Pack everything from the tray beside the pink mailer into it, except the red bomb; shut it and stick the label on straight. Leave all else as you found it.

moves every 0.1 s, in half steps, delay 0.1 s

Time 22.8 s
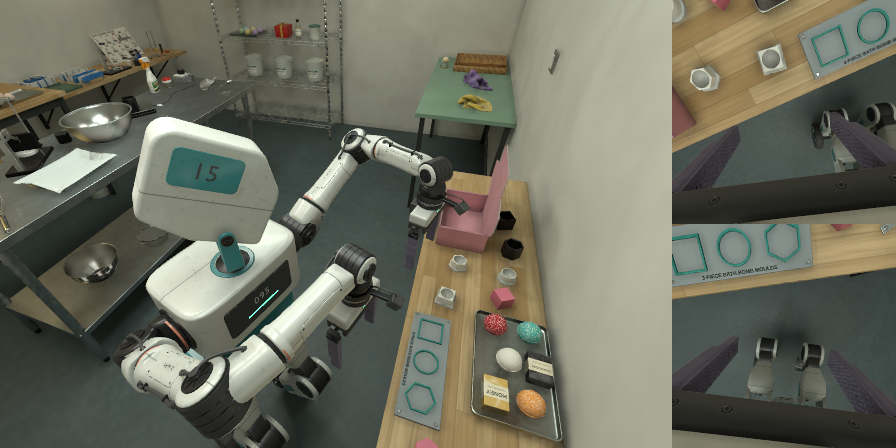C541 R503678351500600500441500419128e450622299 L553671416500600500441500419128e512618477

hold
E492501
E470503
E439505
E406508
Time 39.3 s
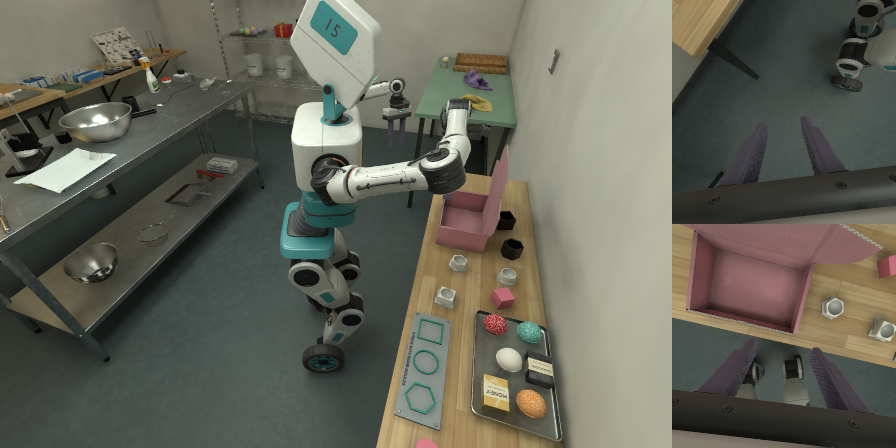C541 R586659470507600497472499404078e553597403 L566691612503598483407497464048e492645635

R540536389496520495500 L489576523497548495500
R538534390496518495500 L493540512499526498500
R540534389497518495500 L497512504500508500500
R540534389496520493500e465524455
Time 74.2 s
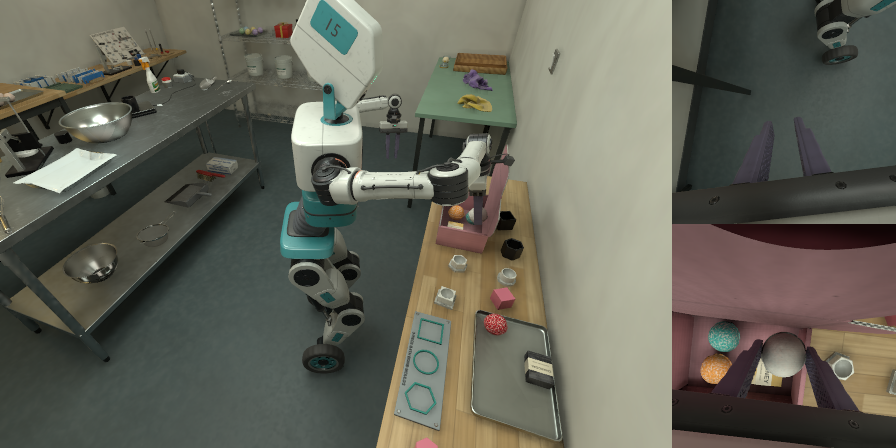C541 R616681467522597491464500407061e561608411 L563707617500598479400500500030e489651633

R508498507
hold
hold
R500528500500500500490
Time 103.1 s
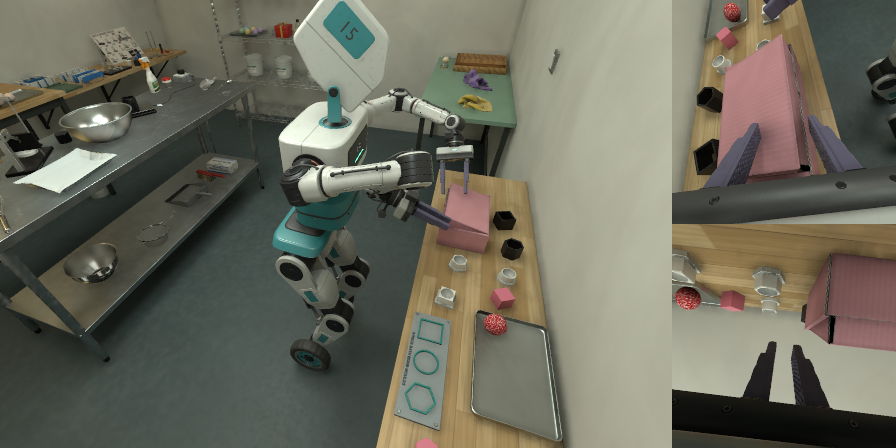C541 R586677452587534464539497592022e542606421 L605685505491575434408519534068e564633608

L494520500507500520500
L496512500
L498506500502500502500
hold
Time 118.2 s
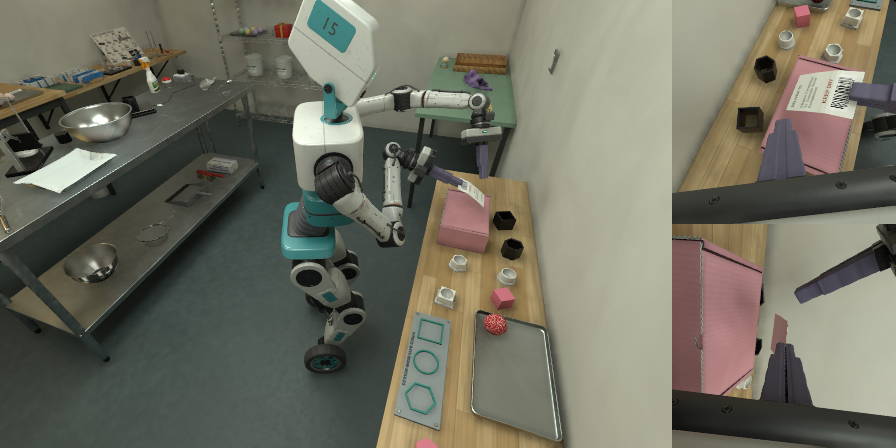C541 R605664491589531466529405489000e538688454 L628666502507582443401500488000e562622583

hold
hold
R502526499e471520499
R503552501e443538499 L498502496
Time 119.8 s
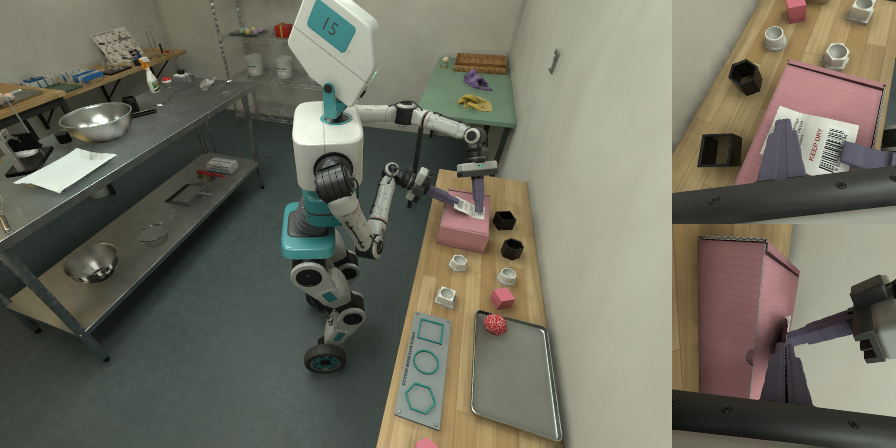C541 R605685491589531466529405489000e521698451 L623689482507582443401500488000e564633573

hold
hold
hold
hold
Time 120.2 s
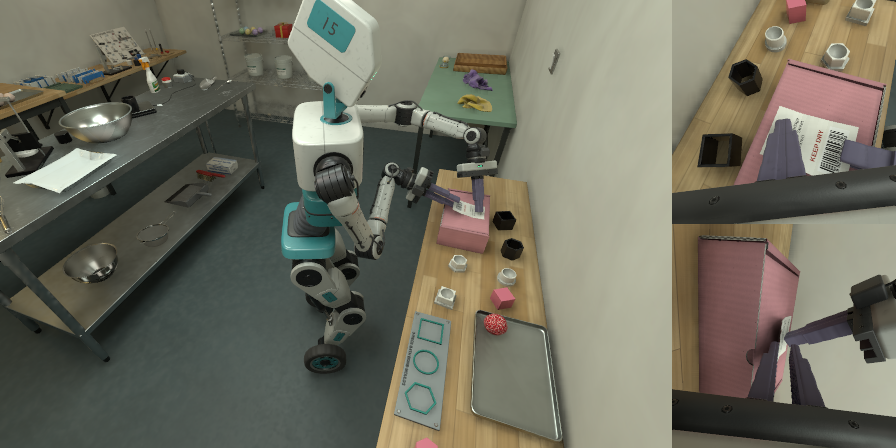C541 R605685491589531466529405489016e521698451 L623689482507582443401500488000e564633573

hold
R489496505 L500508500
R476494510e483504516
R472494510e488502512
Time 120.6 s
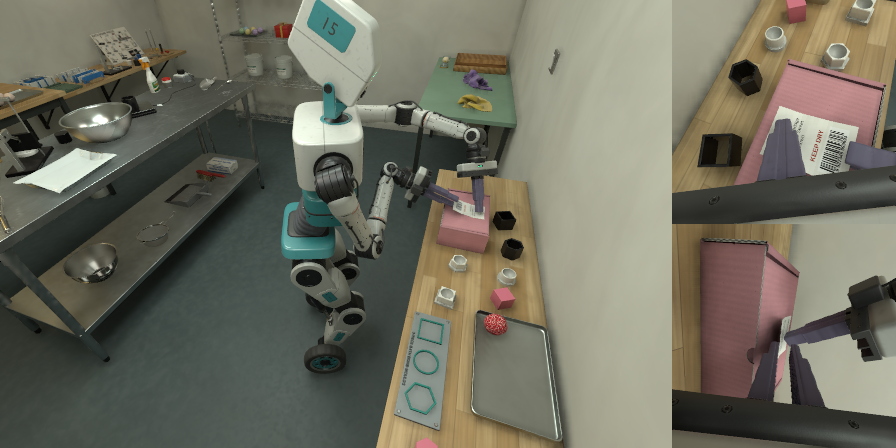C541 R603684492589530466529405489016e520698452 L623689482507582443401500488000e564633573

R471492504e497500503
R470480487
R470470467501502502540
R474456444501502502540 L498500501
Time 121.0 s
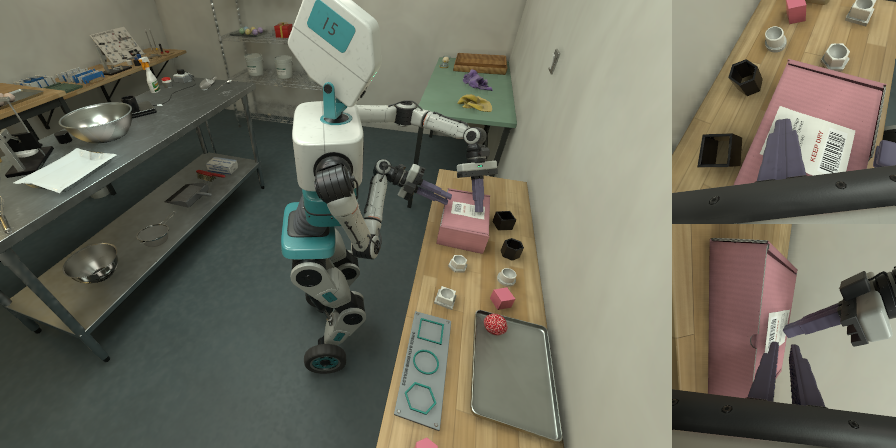C541 R595680489589531466529405489016e518699452 L623689482507582443401500488000e564633573

R479446426500500500540 L493492503
R488450431499500498540e497504473 L468492512
R493462449499502498540 L446496521e488488558
R495480474500502500540 L458508518
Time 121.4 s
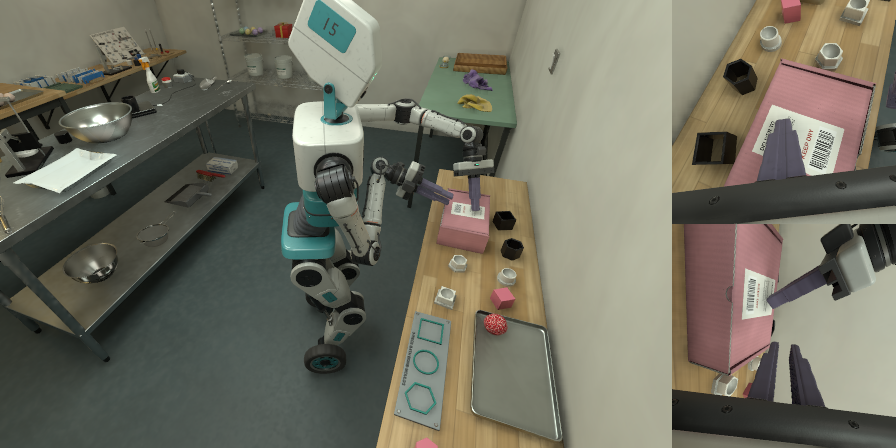C541 R592670476589531467529405489016e517700446 L618688483507582443401500488000e564632576

R499494492500502500537 L483514507
L496512500
hold
hold
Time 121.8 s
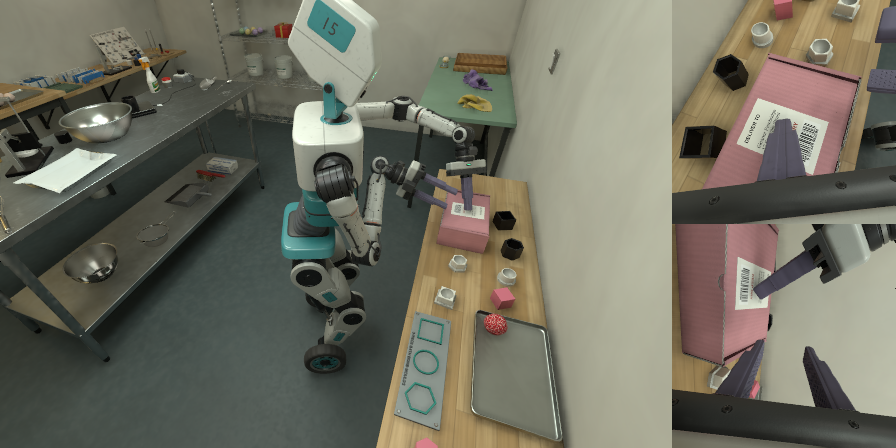C541 R592668474589531466529405488059e518700446 L614689485507582443401500488000e562632583

hold
L498498501
L491490504
L466488512
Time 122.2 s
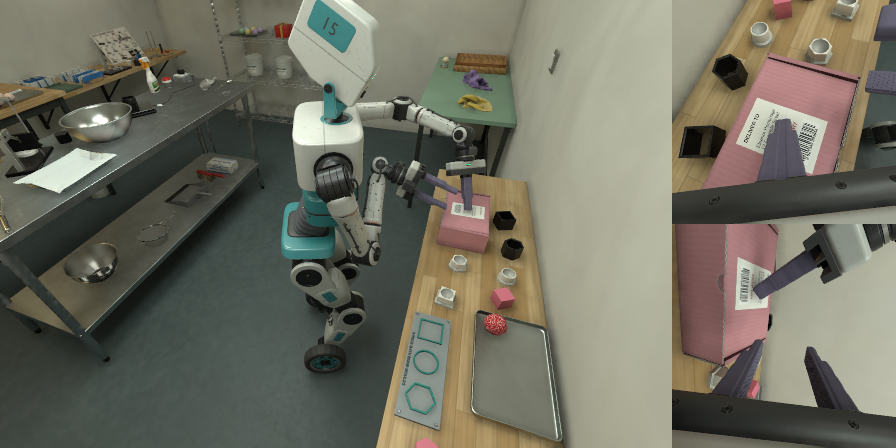C541 R592668474589531466529405488061e518700446 L613688486507582443401500488000e562631583

L443496520
L457510516
L483518507
hold
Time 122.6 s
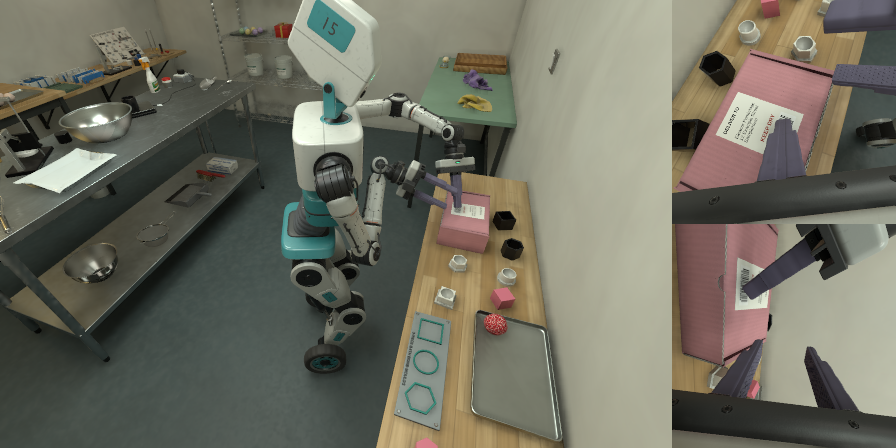C541 R592668475589531466529405488061e518700446 L605689489507582443401500488000e559631590

L500506500
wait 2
L500484500e503484497
L501464506501500502540
L501454523500500500540
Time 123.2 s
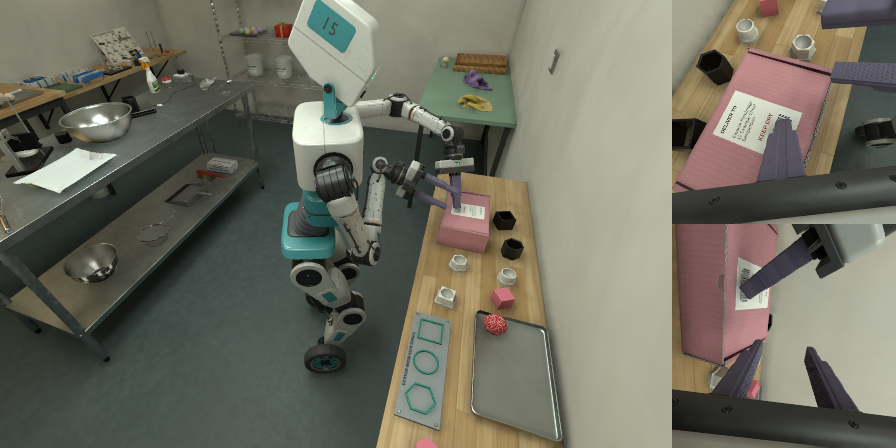C541 R592669474589531466529405489061e518700446 L605688489507582443401500488000e559630591

L503458547500500500540
R501500502 L505462572500500500540
L507464591500500500527
L507464597e464486557
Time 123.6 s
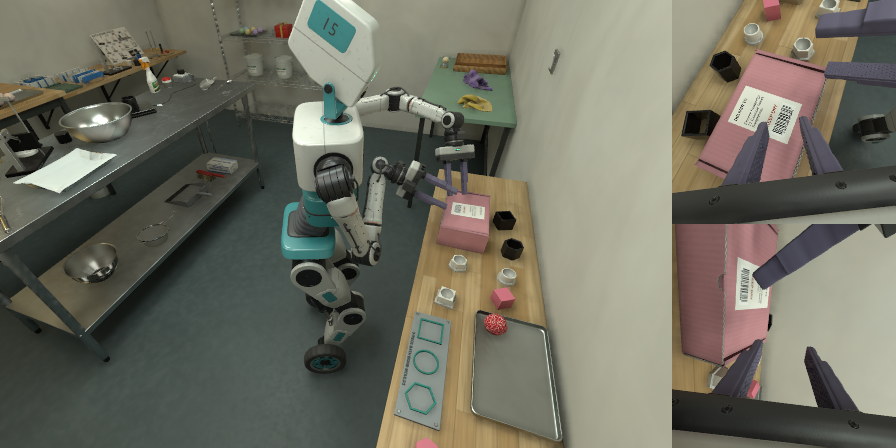C541 R592668474589531466529405488061e518700446 L606678502507582443401500487060e554626601

L506466593e465484550
L506472578e471492539
L505480557e477494527
L502490530
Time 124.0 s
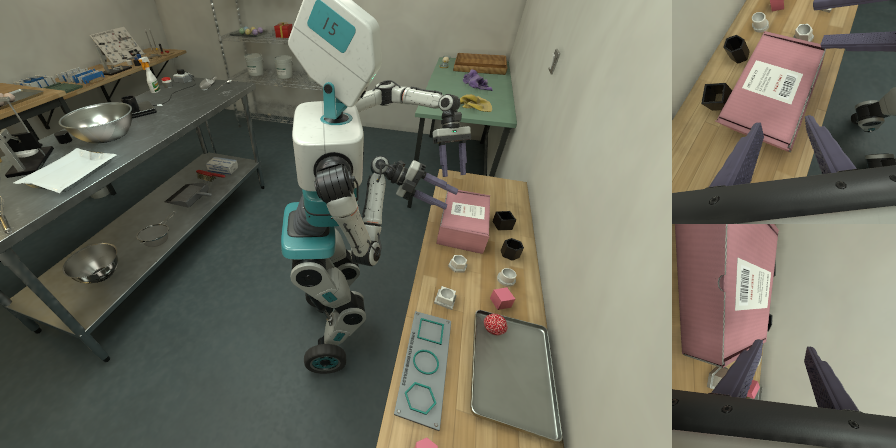C541 R592668475589531466529405488061e517700446 L607671520507582443401500488060e547624611

hold
hold
hold
hold
hold
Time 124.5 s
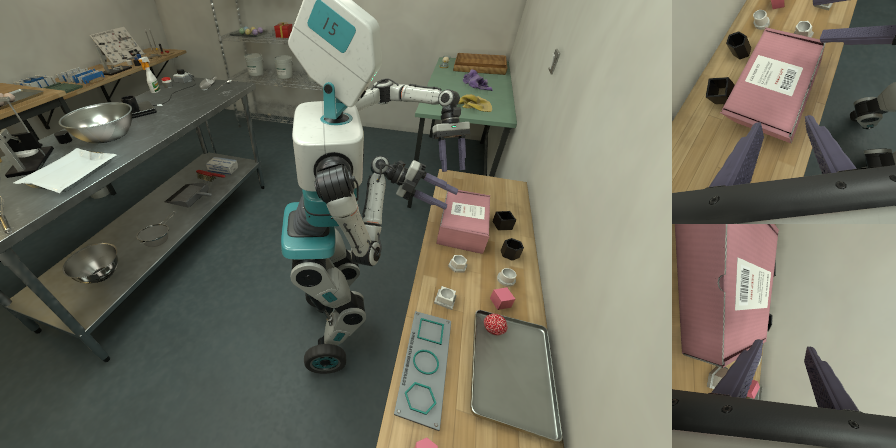C541 R592668475589531466529405488061e518700446 L607670523507582443401500488060e547624611

R494470481492500482500e492504471
R488438462484500463500e487506440
R485430456484500457500
R488436462485500461500
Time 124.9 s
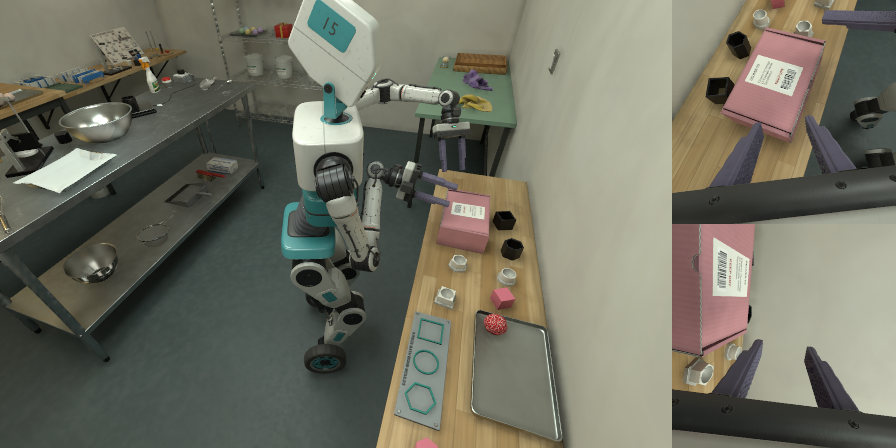C541 R590658468593508464507400497061e516701435 L607670523507582443401500488060e547624611

R492462477490500476500
R497488493
hold
hold
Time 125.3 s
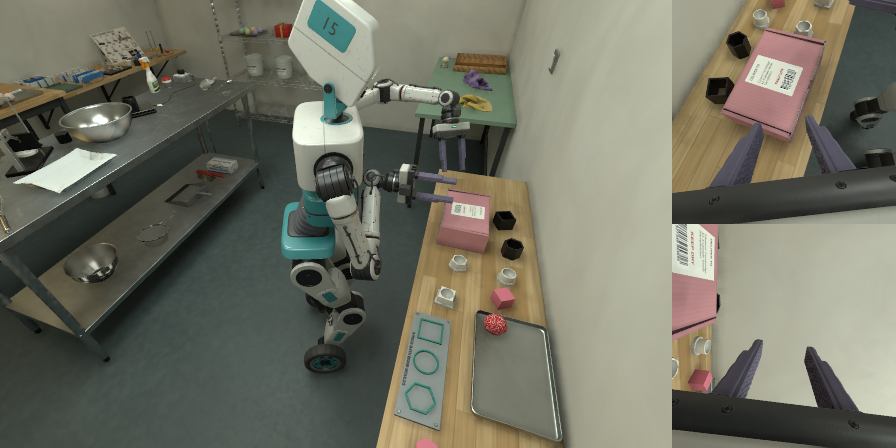C541 R589653465593496464497400502061e516700429 L607670523507582443401500488060e547624611

hold
R500500500
hold
hold
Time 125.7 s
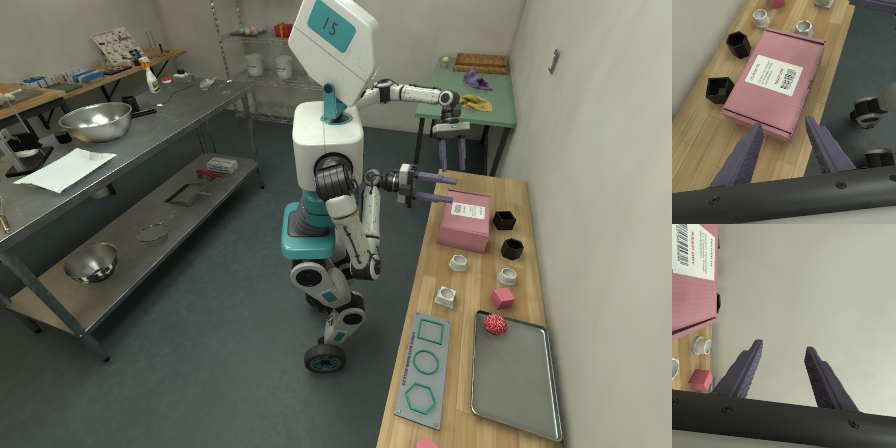C541 R589653465593496464497400502061e516700429 L607670523507582443401500488060e547624611

hold
hold
hold
hold
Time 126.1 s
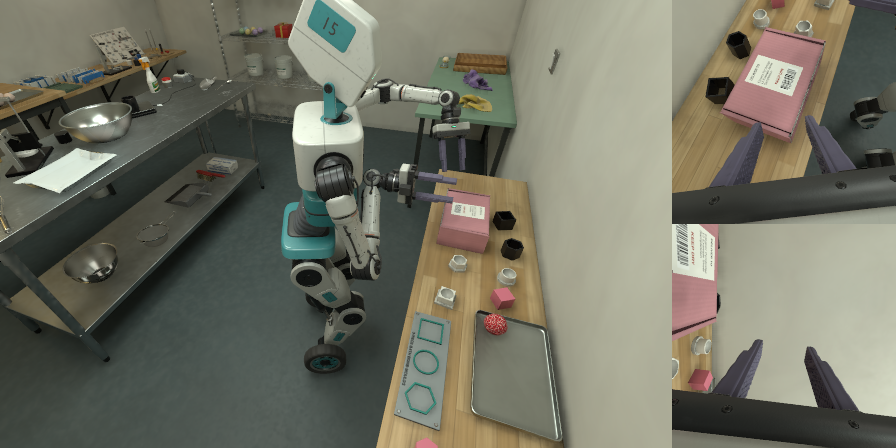C541 R589653465593496464497400502061e516700429 L607670523507582443401500488060e547624611

done
